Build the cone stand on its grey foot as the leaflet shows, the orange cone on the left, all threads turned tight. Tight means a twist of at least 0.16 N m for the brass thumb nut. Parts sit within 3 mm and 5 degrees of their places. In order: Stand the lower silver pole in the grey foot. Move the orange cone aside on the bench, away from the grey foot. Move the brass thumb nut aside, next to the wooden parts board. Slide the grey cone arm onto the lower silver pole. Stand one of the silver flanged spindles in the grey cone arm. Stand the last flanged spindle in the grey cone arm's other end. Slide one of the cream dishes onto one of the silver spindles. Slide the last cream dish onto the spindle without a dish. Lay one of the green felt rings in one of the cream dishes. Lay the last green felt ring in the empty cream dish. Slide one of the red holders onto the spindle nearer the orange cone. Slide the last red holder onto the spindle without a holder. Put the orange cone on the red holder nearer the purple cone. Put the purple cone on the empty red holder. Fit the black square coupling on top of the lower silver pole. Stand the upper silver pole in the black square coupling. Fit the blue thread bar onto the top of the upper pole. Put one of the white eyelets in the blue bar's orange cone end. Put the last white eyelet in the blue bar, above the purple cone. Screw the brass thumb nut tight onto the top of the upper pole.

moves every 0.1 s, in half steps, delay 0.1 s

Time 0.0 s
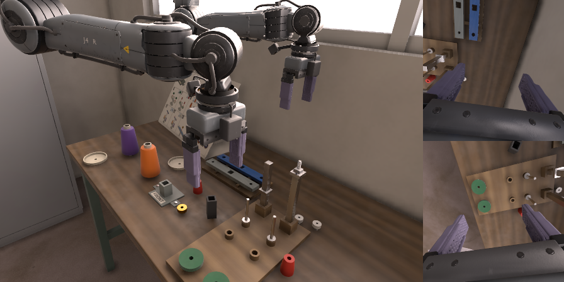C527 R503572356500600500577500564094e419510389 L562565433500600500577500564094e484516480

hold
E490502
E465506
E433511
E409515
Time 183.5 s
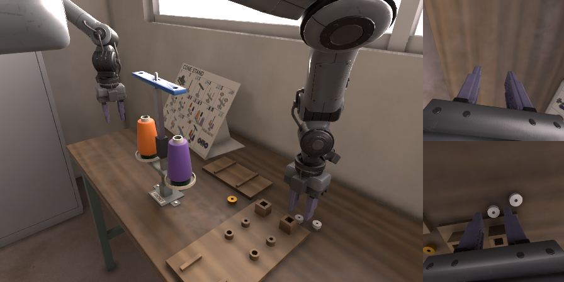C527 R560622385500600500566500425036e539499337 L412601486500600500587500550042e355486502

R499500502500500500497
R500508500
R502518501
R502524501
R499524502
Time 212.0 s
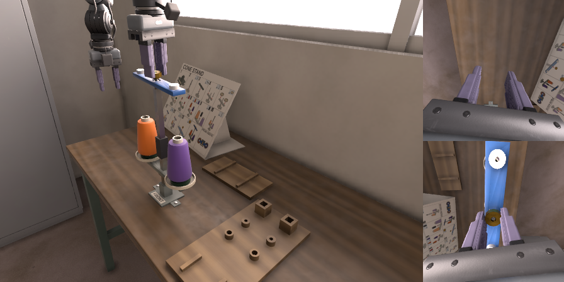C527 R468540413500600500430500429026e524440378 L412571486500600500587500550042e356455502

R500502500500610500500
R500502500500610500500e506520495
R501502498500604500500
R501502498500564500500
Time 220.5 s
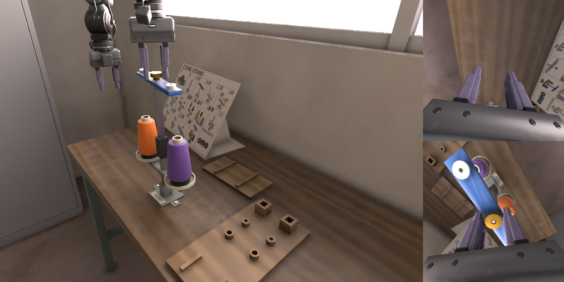C527 R468542413500600500406500467034e524440378 L412571486500600500587500550042e356455502

R500500500500384500500
R500500500500384500500
R500500500500384500500e487470508
R500498500500386500500
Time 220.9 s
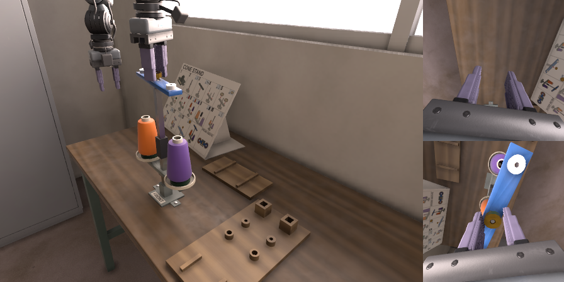C527 R468542413500600500466500406034e522434380 L412571486500600500587500550042e356455502

R500498500500384500500
R500500500500384500500e483472510
R500500500500384500500
R500500500500384500500e481468508
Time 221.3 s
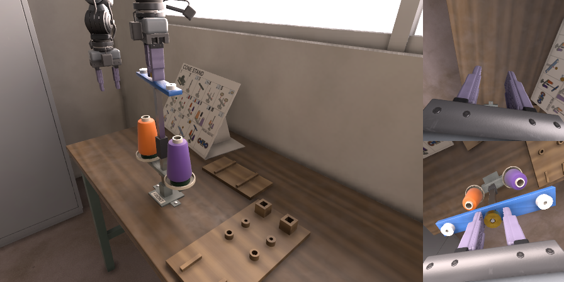C527 R468542413500600500552500415034e518427381 L412571486500600500587500550042e355455502

R500500500500384500500
R500498500500384500500
R500500500500384500500e480470507
R500500500500384500500
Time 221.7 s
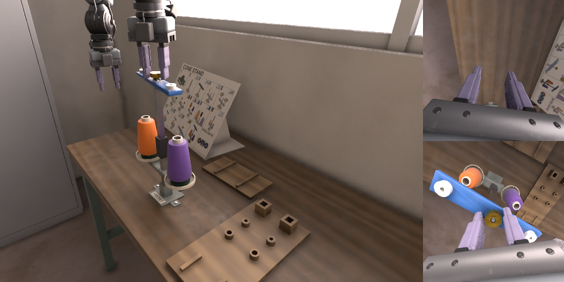C527 R468541413500600500599500487034e514421383 L412571486500600500587500550042e355455502

R500500500500384500500
R500498500499384502500
R500500500499384502500e494492501
R500500500500386500500
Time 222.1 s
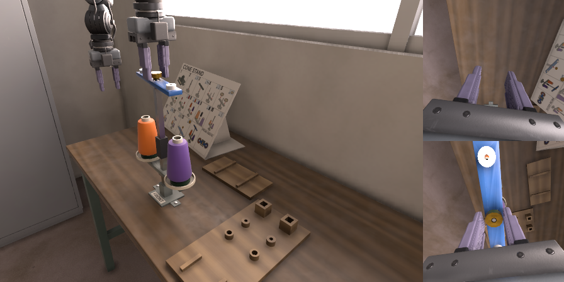C527 R468541413500600500572500569034e509415385 L412571486500600500587500550042e355455502

R500500500500386500500e500498500
R500500500500384500500e504502498
R502500501500384500500e507506498
R500500500500384500500
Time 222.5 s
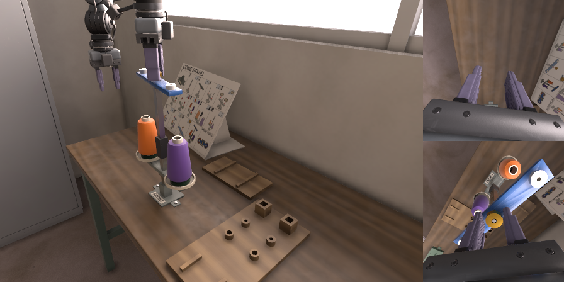C527 R468541413500600500493500600034e508415385 L412571486500600500587500550042e355455502

R500500500500384500500
R500500500500410500466
R500498500500458500500
R500498500500490500500
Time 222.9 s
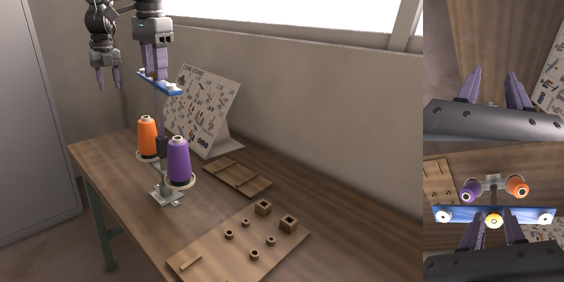C527 R468541413500600500428500569034e506413386 L412571486500600500587500550042e355455502

R500500500
hold
hold
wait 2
R500500500500526500500
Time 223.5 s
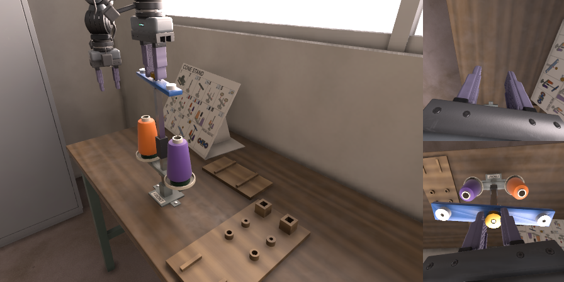C527 R468541413500600500427500568027e505412386 L412571486500600500587500550042e355455502

R500500500500574500500
R500500500500606500500
R500500500500614500500
R500502500500616500500e523526493
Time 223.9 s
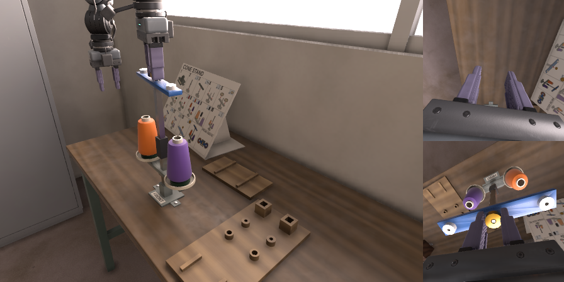C527 R468541413500600500467500594027e509416385 L412571486500600500587500550042e355455502

R500502500500616500500
R500500500500616500500
R500500500500616500500
R500502500500616500500e518526493
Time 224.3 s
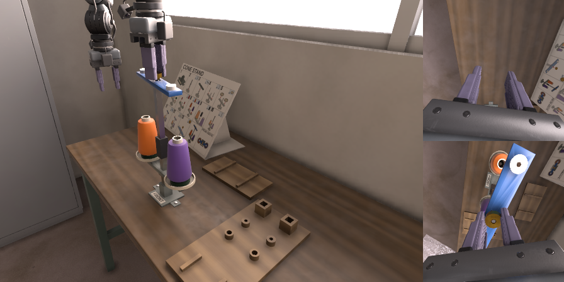C527 R468541413500600500553500585027e515422383 L412571486500600500587500550042e355455502

R500502500500616500500
R500500500500616500500
R501500498500616500500
R500502500500618500500e512524494
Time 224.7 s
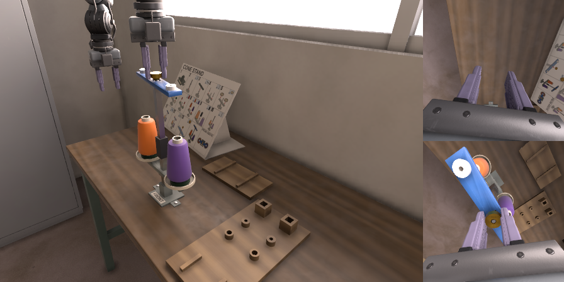C527 R468541413500600500599500513027e519429381 L412571486500600500587500550042e355455502

R500502500498618499500
R500502500498616499500
R500500500500616500500
R501500498500616500500e506526495
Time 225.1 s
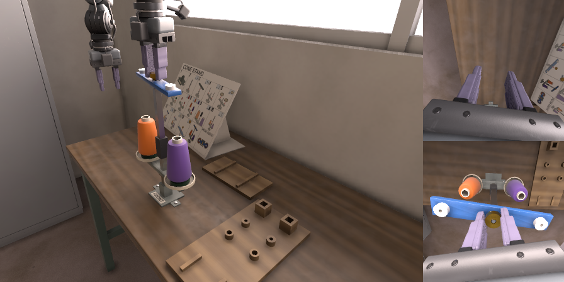C527 R468541413500600500572500430027e522435379 L412571486500600500587500550042e355455502

R500502500498616499500
R500500500498616499500
R500500500500616500500
R500502500500616500500e500506500
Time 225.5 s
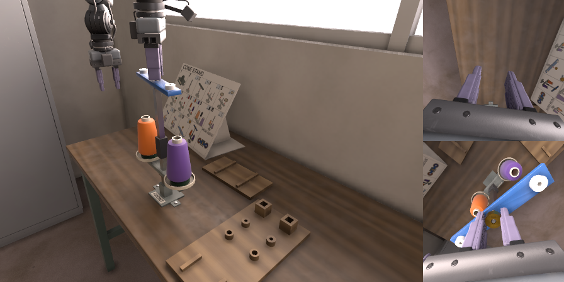C527 R468541413500600500491500400027e524441378 L412571486500600500587500550042e356455502

R500500500500616500500e498486503
R498500499500616500500
R498500499500616500500e500504500
R500500500500616500500e499492502
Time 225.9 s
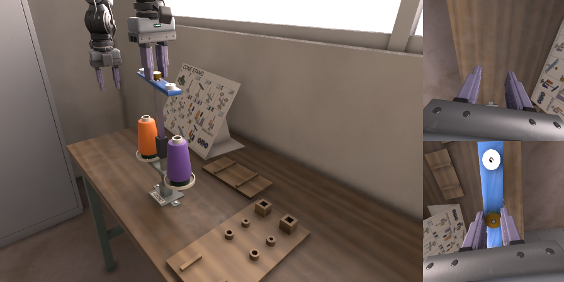C527 R468541413500600500417500444027e525442377 L412571486500600500587500550042e356455502

R500500500500616500500
R500500500500590500500
R500500500500542500500
R502500501500510500500
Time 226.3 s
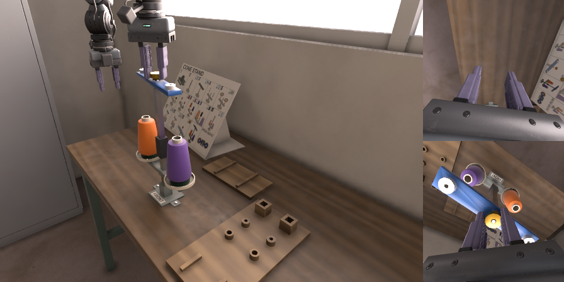C527 R468542413500600500402500522027e525444377 L412571486500600500587500550042e355455502

hold
hold
R500500500500500500510
R500500500500500500507
hold
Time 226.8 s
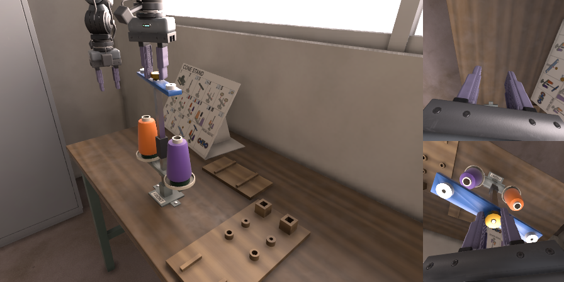C527 R468542413500600500404500526027e525444377 L412571486500600500587500550042e355455502

hold
R500500500500482500500e494488505
R500500500500436500500
R501500498500398500500
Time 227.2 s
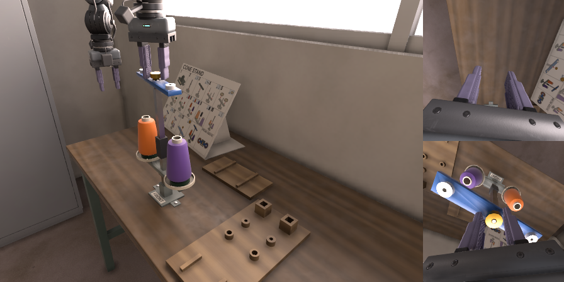C527 R468542413500600500402500521034e525443377 L412571486500600500587500550042e356455502

R500500497500386500500e488474509
R500500500500384500500
R502500501500384500500
R500500500500384500500e490472507
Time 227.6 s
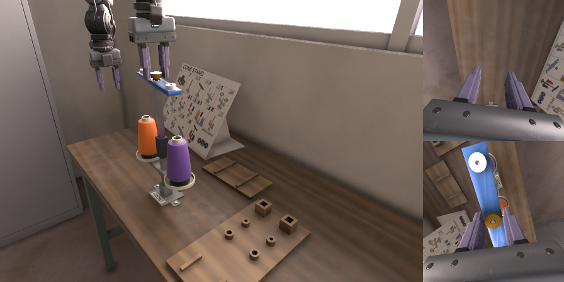C527 R468542413500600500419500442034e523438378 L412571486500600500587500550042e356455502

R500500500500384500500
R500498500500384500500
R500500500500384500500e487468508
R500500500500384500500
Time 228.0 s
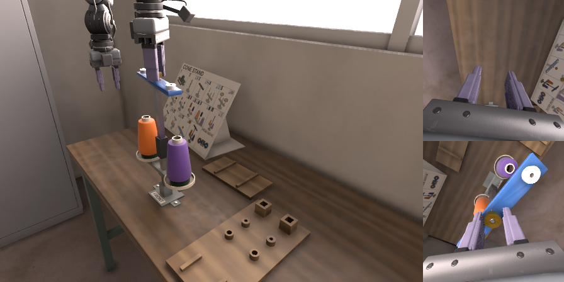C527 R468542413500600500494500400034e521432380 L412571486500600500587500550042e355455502

R500500500500384500500
R500500500500384500500e485470506
R500498500500384500500
R500500500500386500500e481472508
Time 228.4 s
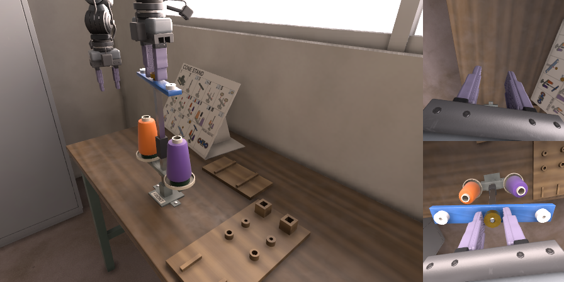C527 R468542413500600500574500433034e517426382 L412571486500600500587500550042e355455502

R500500500500384500500
R500500500500384500500e476468509
R500500500500384500500
R500500500500384500500
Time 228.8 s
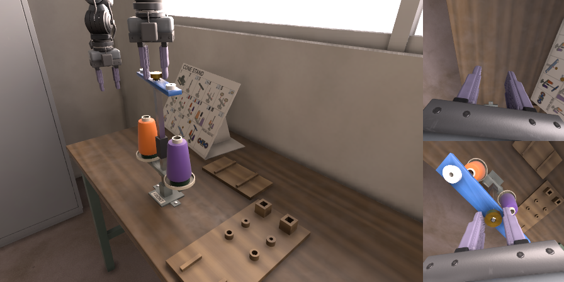C527 R468542413500600500599500515034e512419384 L412571486500600500587500550042e356455502

R500498500499384502500e492488501
R500498500499384502500
R500500500500384500500e497496500
R500500500500384500500e503502500
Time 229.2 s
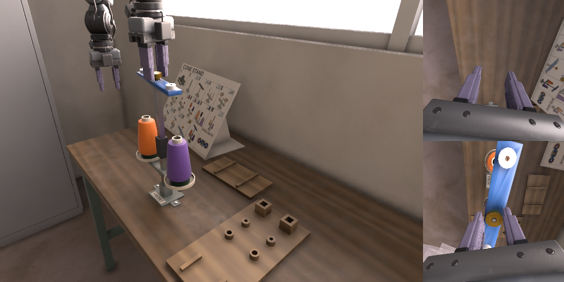C527 R468541413500600500550500586034e508415385 L412571486500600500587500550042e355455502

R500500500500386500500e504502498
R500500500500386500500e503502500
R500500500500384500500
R500500500500402500466
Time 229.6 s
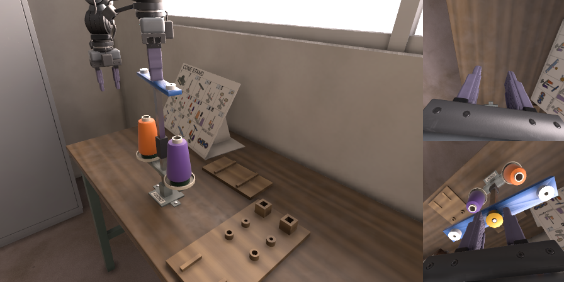C527 R468541413500600500465500594034e509416385 L412571486500600500587500550042e355455502

R500500500500448500500
hold
R500500500500498500500
hold
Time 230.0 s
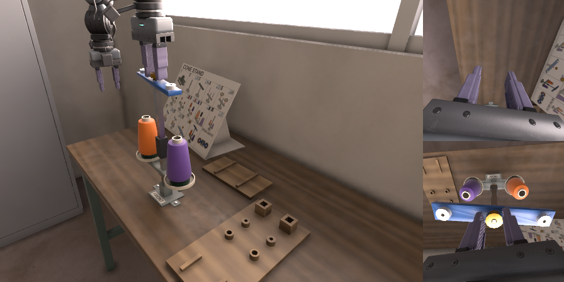C527 R468541413500600500427500569027e507413386 L412571486500600500587500550042e356455502

hold
R500500500500520500500
R500500500500564500500
R500500500500600500500
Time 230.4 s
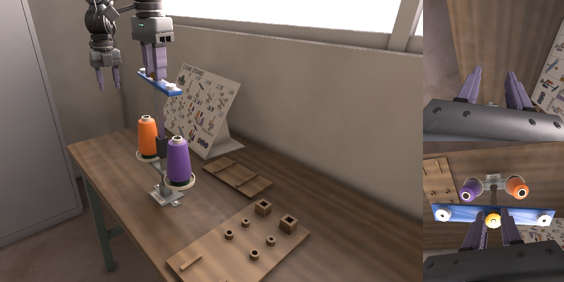C527 R468541413500600500431500573026e507414386 L412571486500600500587500550042e356455502

R502500501500614500500
R502500501500616500500e522524491
R501500498500616500500
R498500499500616500500
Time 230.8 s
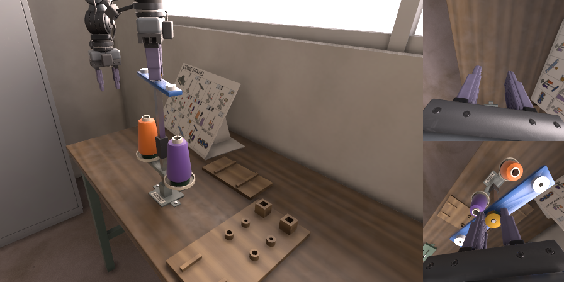C527 R468541413500600500507500600026e513419384 L412571486500600500587500550042e355455502

R500500500500616500500
R500500500500616500500e518526493
R500500500500616500500
R500500500500616500500
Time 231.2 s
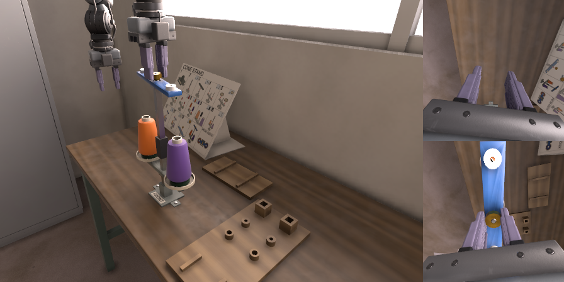C527 R468541413500600500582500557026e517426382 L412571486500600500587500550042e355455502

R500500500500616500500
R500500500500616500500e508524496
R500500500498616499500
R502500501498616499500
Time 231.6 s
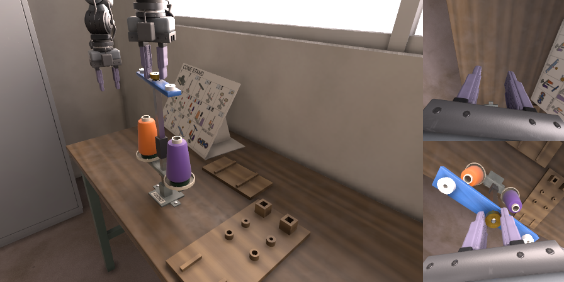C527 R468541413500600500596501473026e521432380 L412571486500600500587500550042e356455502

R503500500500616500500
R501500498500616500500e506524495
R498500499498616499500
R500500500498616499500
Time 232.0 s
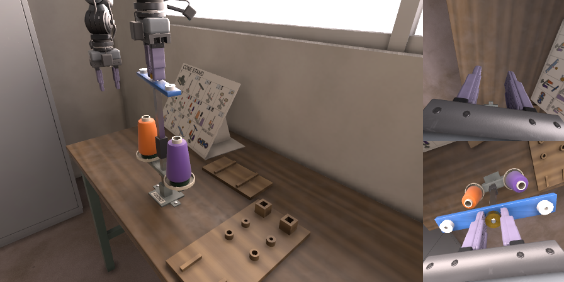C527 R468541413500600501539501408026e524438378 L412571486500600500587500550042e356455502

R500500500500618500500
R500500500500616500500e499496502
R500500500500616500500e498486503
R500500500500616500500
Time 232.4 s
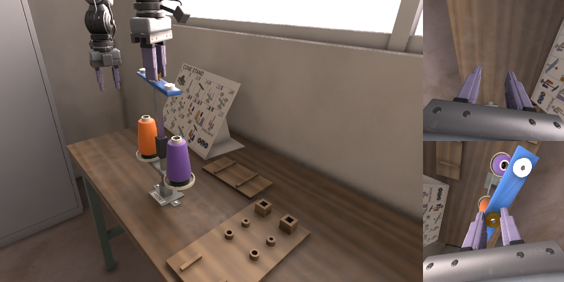C527 R468541413500600500453500412026e524442378 L412571486500600500587500550042e356455502

R498500499500616500500e499496502
R500500500500616500500
R500500500500616500500e506512495
R500500500500598500500
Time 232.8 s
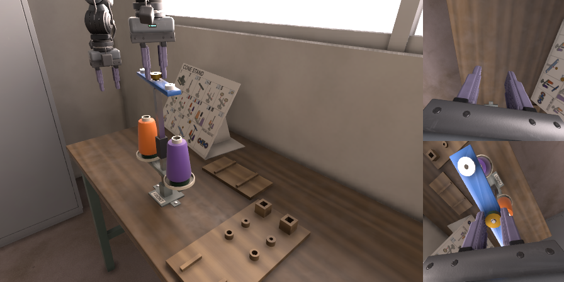C527 R468542413500600500402500481026e524442377 L412571486500600500587500550042e356455502

R500500500500552500500
hold
hold
hold
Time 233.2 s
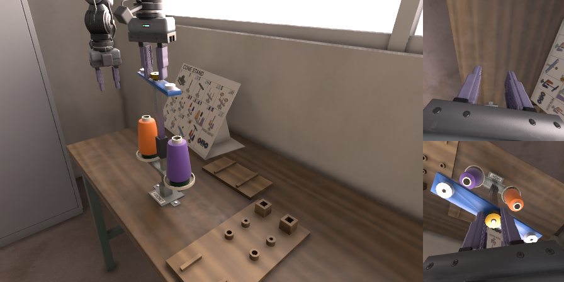C527 R468542413500600500404500526026e525445377 L412571486500600500587500550042e355455502

R500500500500500500510
R500500500500500500508
hold
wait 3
R500500500500482500500
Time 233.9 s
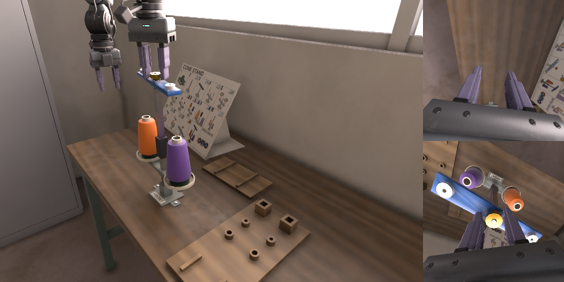C527 R468542413500600500404500526034e525445377 L412571486500600500587500550042e355455502

R500500500500438500500
R500500500500402500500e491472508
R500500500500390500500
R500500500500388500500
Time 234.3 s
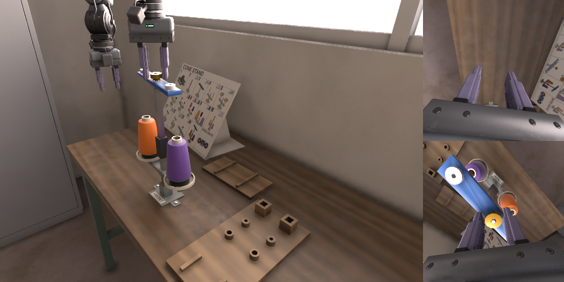C527 R468542413500600500401500484034e524442377 L412571486500600500587500550042e355455502

R500500500500386500500
R501498498500386500500e490470507
R500498500500388500500
R500500500500388500500
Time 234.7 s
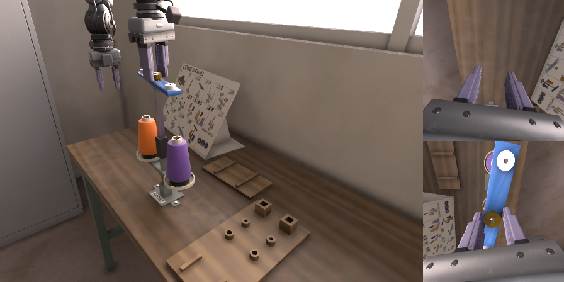C527 R468541413500600500448500414034e522436379 L412571486500600500587500550042e356455502

R500500500500388500500e487472508
R500500500500386500500
R500500500500386500500e488470506
R500500500502388501500
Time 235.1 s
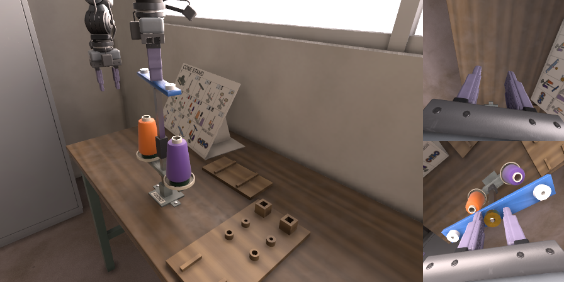C527 R468542413500600500532500405034e519430381 L412571486500600500587500549042e355455502

R502500501500388500500e485470506
R500498500500388500500
R500498500500386500500e478470509
R500500500500386500500
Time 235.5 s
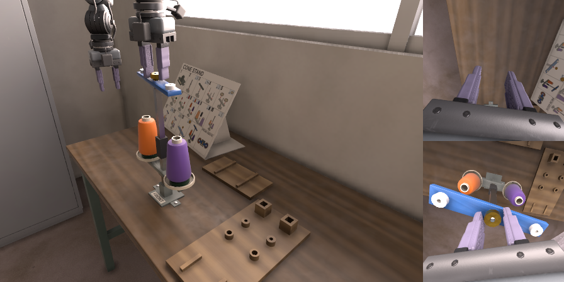C527 R468541413500600500593500463034e516424382 L412571486500600500587500550042e355455502

R500500500500388500500
R500500500500406500466e480476507
R500500500500448500500
hold
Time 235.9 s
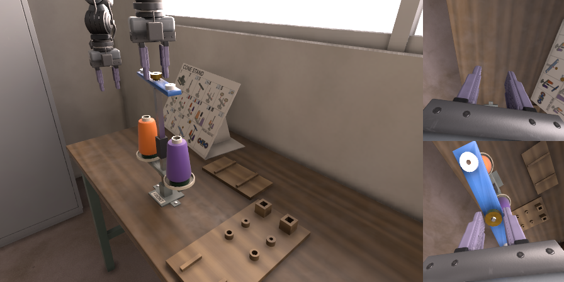C527 R468541413500600500591500542034e511418384 L412571486500600500587500550042e356455502

hold
hold
hold
R500500500500518500500
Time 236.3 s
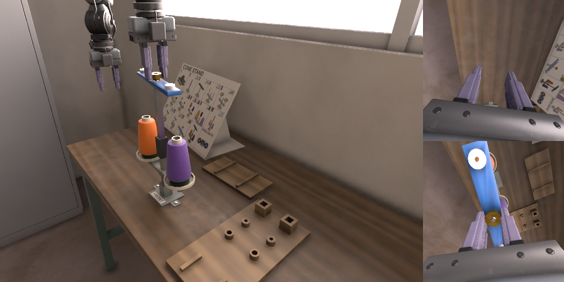C527 R468541413500600500588500548026e511417384 L412571486500600500587500550042e355455502

R500500500500562500500
R500500500500600500500
R500500500500612500500e520526493
R500500500500612500500
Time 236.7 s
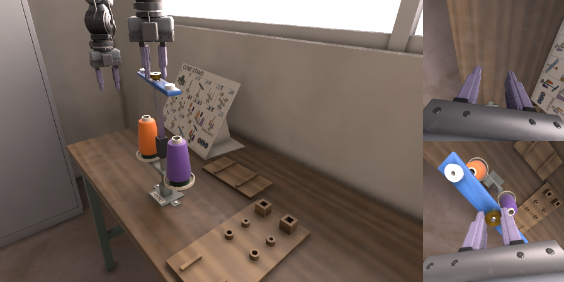C527 R468541413500600500600500496026e514421383 L412571486500600500587500550042e355455502

R500500500500612500500
R500500500500614500500e516526492
R500500500500614500500
R500500500500614500500
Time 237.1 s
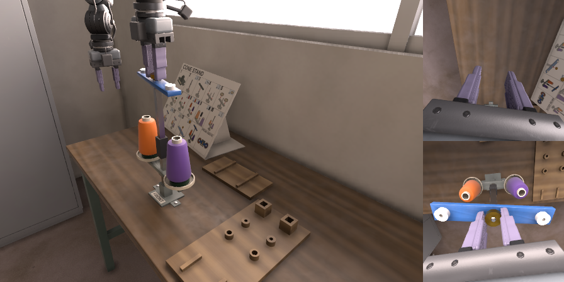C527 R468541413500600500562500421026e518427381 L412571486500600500587500550042e356455502

R501500498498612499500e511524496
R500500500498612499500
R500500500500614500500
R500500500500614500500e509524494
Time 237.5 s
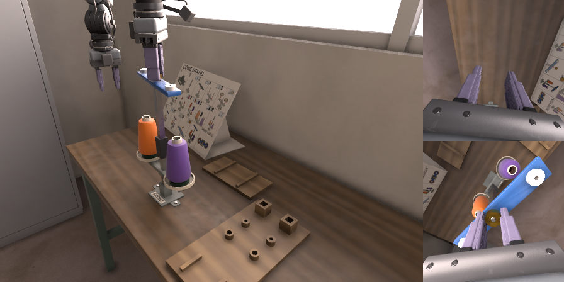C527 R468541413500600500480500402026e521433380 L412571486500600500587500550042e355455502

R502500501500614500500
R500500500500614500500
R501500498500612500500e508526493
R500500500500612500500
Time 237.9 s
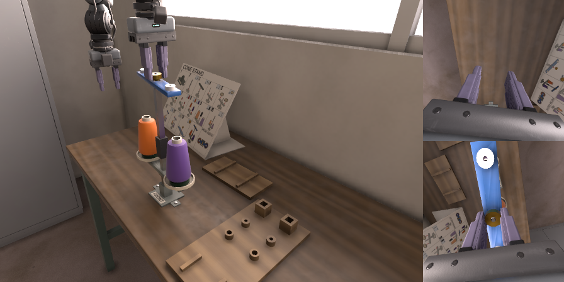C527 R468541413500600500418500443026e524439378 L412571486500600500587500550042e355455502

R500500500500614500500e506520495
R500500500500596500500
R502500501500550500500
hold
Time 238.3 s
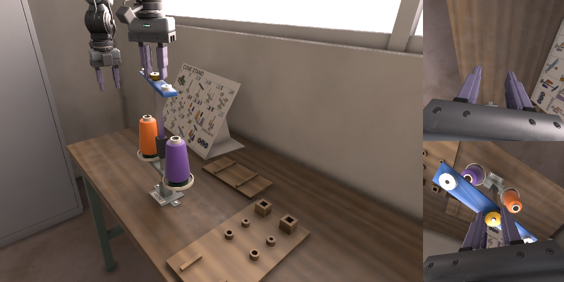C527 R468542413500600500403500525026e525444377 L412571486500600500587500550042e356455502

hold
R500500500498502499510
R500500500498502499508
hold
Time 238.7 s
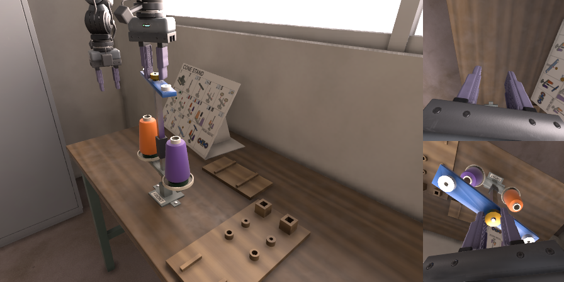C527 R468542413500600500404500527026e525445377 L412571486500600500587500550042e356455502

R501500498
R500500500501498498500
R500500500500464500500
R500500500500420500500
